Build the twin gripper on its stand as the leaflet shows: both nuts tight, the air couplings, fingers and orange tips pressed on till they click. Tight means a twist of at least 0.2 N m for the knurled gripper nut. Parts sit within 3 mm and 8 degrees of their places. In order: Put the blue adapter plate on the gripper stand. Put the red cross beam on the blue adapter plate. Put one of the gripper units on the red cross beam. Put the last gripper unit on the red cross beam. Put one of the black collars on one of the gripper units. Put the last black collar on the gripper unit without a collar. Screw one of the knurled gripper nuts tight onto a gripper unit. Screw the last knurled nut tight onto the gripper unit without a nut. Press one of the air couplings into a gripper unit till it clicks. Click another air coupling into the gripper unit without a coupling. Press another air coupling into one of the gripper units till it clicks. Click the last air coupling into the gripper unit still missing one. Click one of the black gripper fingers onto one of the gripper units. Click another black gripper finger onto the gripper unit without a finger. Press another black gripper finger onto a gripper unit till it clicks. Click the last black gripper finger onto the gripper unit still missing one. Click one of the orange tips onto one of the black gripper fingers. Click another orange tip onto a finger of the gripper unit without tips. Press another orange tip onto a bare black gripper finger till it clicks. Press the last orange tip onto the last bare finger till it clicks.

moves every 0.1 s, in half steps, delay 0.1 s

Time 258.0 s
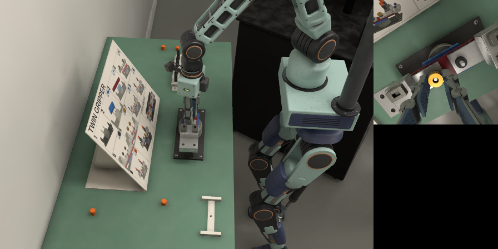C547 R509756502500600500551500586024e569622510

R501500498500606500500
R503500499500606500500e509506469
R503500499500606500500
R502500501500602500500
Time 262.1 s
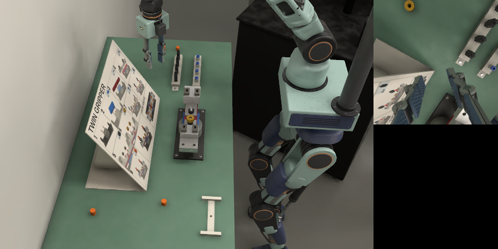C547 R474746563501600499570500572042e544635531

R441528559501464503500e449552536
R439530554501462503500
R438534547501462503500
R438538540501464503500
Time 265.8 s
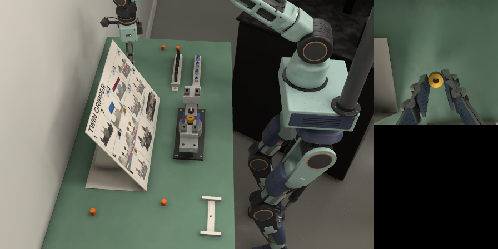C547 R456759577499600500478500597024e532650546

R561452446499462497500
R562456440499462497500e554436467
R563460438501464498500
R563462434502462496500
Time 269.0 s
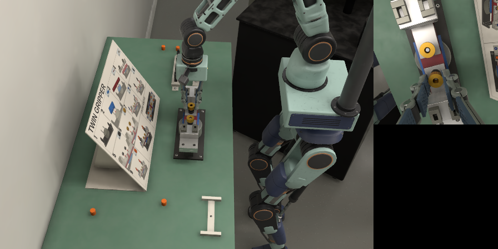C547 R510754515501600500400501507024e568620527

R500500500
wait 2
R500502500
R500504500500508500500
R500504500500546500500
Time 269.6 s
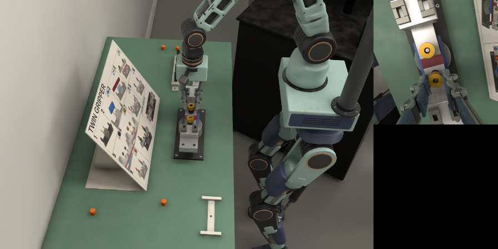C547 R510754515501600500400501508024e568620527

R500504500500586500500
R500504500500606500500
R500504500500610500500
R501504498502610501500
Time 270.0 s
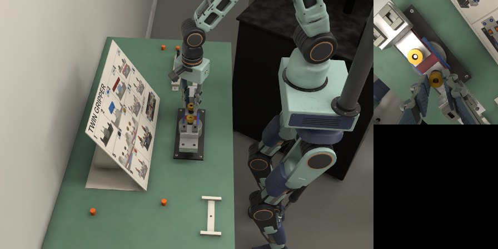C547 R510754515501600500418501558024e568620525

R501504498502608501500
R501504498500608500500e502502472
R501504498500610500500
R501504498502612501500
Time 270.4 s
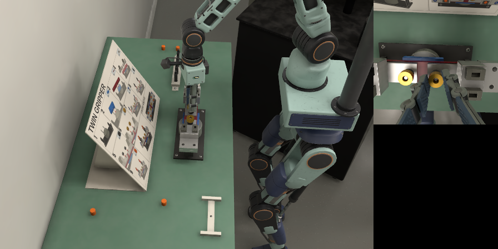C547 R509754515501600500497500600024e569620518

R501504498500610500500
R501504498500608500500
R502504496500608500500
R502504496500610500500
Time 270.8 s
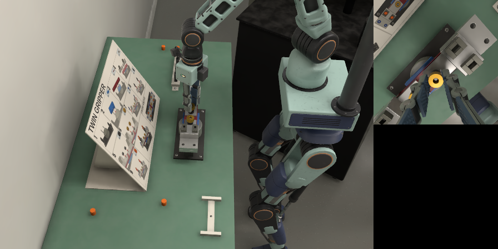C547 R509754515500600500572500569024e570621514

R502502496500610500500
R502502496502610501500
R502502496502608501500
R502502496500610500500
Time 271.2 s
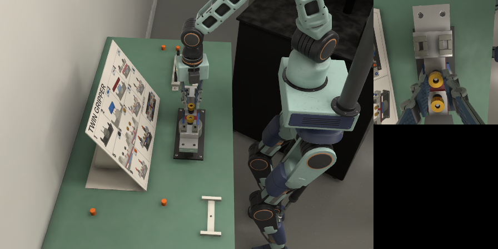C547 R510754515500600501600500494024e570622508

R502502496500612500500e502512461
R500502496500610500500
R500502496500600500500
R500502496500562500500
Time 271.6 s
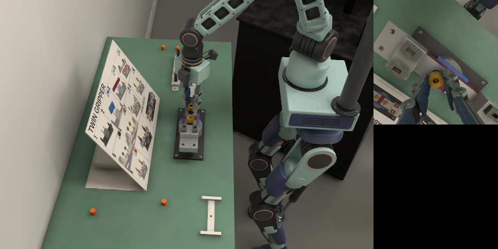C547 R510754515501600500562499422024e571624501

hold
R499502497500504500500
hold
R500500500
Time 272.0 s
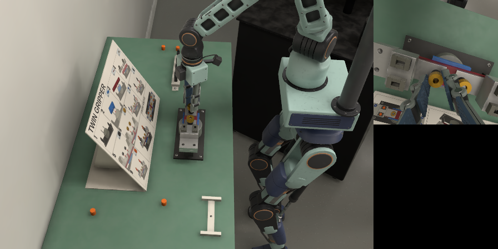C547 R510754515501600500547499412024e571625500

hold
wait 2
R499502497500492500510
R500502496500478500509
R501502498500446500500
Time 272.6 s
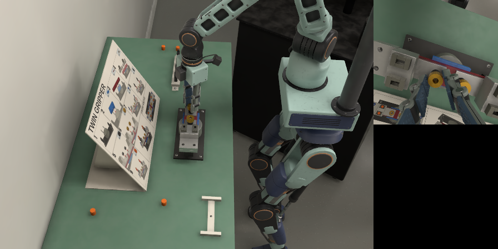C547 R510755515501600500554499416033e571624500

R500500500500414500500
R499500502500400500500
R500500500500396500500
R500500500498396499500
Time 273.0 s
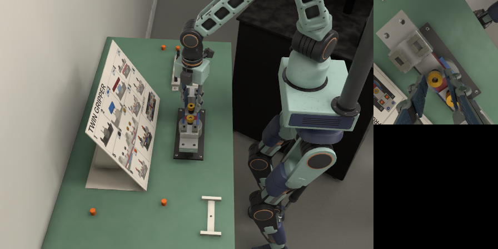C547 R510755515501600501593500463033e570623505

R500500500498396499500
R499500502498396499500
R500500500500396500500
R500498500500396500500
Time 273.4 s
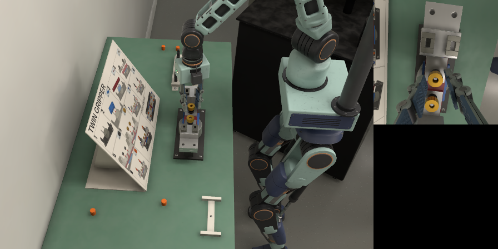C547 R510755515501600500587499550033e569621513

R500500500498396499500
R500500500498398499500
R500500500500396500500
R500500500500396500500
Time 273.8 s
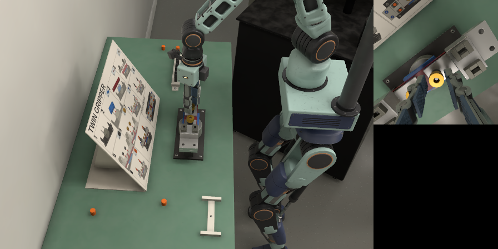C547 R510755515500600500525500597033e569620518

R500500500498396499500
R500500500498396499500
R500500500500396500500
R500500500500396500500
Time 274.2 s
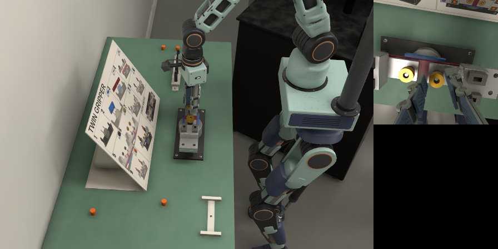C547 R510755515500600500448500585033e568620523

R500500500500396500500e498500510
R500500500500398500500
R500500500500398500500
R499500502500396500500
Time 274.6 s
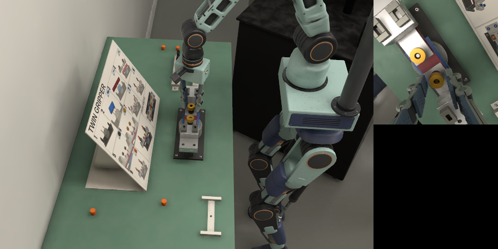C547 R510755515500600500403500523033e568620526

R500500500501396498500
R500500500501396498500
R500500500498396499500
R500500500498396499500
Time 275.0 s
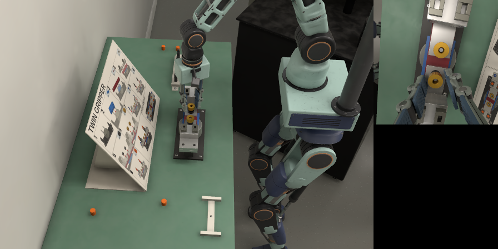C547 R510755515501600500416501446033e566620530

R500500500500396500500
R500500500500398500500
R500500500500406500500
R500500500500440500500
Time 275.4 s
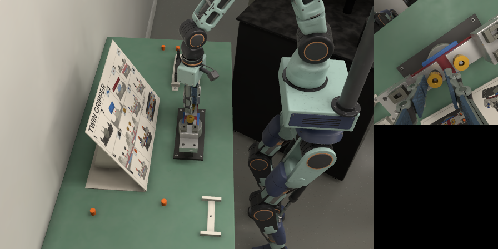C547 R510755515501600501478501403033e566621535

hold
R500500500498498499500
R500500500498500499485
hold
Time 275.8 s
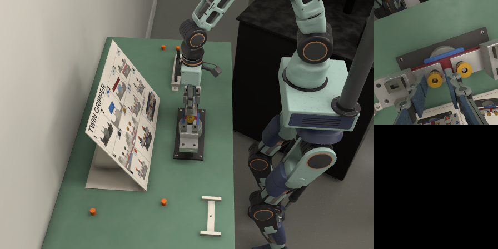C547 R510755515501600500487500401031e566621536

hold
hold
hold
hold
R499500497500508500490
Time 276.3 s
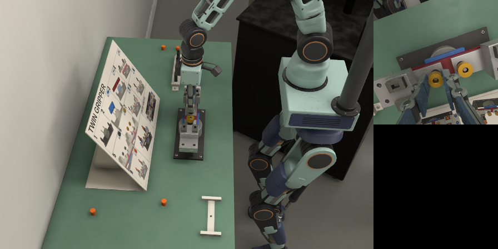C547 R510755515501600500487500401024e565621536

R499500497500546500500
R499500497499586502500
R499500497501604503500
R499500497502604501500
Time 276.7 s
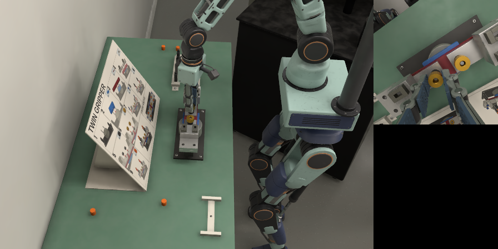C547 R510755515501600500455500411024e566620534

R499500497500606500500
R499500497500608500500
R499500497500608500500
R499500497500608500500e505500474
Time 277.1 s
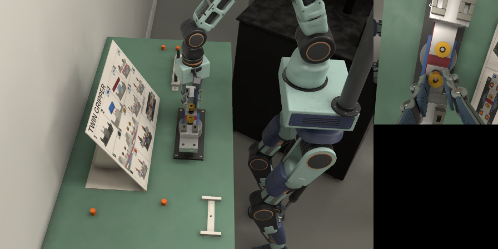C547 R510755515501600500402501481024e567620529

R499500497500604500500
R499500497502604501500
R499500497502606501500
R499500497500608500500
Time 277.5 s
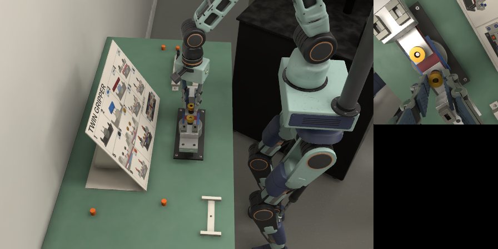C547 R510755515501600500418500557024e568620524

R499500497499606502500
R501500498501604503500
R499500497502606501500
R499500497500606500500
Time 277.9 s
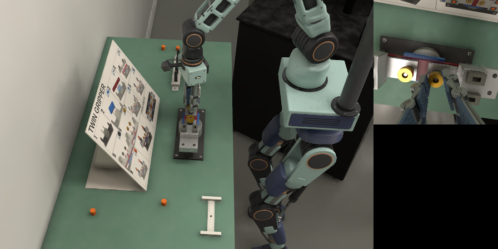C547 R510755515500600500485500599024e568620520

R501500498500604500500
R501500498502606501500
R501500498502606501500
R501500498502606501500e505504469
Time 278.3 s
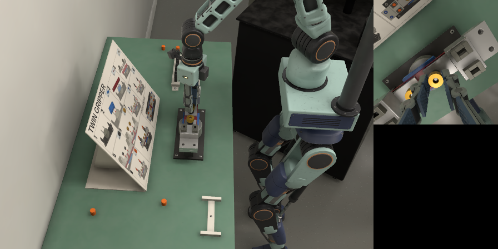C547 R510755515501600500561500579024e569621515

R501500498500606500500
R501500498500606500500
R501500498500606500500
R501500498502606501500
